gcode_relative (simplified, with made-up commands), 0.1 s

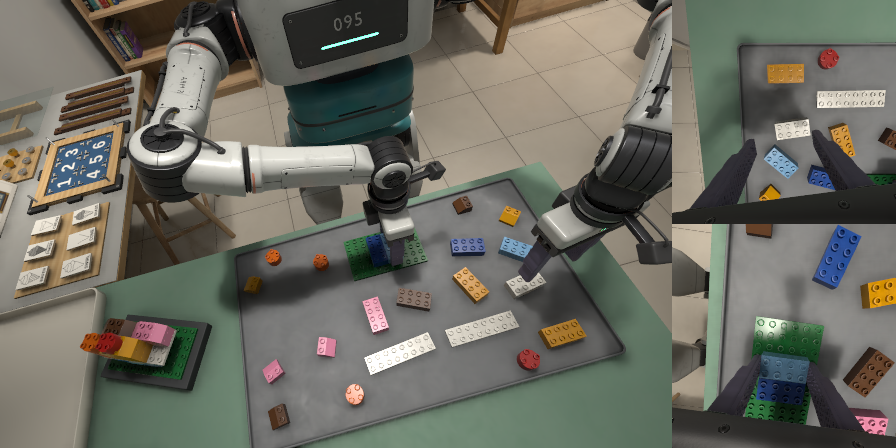R 380 -4 809, 0 0 -100, 100 0 0, 62. L 527 231 881, 0 0 -100, 16 -99 0, 79. Base. Camera 718 -97 1470, -54 -1 -84, 21 97 -15

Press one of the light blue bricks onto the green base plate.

T1 G91 G1 X0.0 Y0.0 Z0.0 A0.0 B0.0 C0.0 S75.7
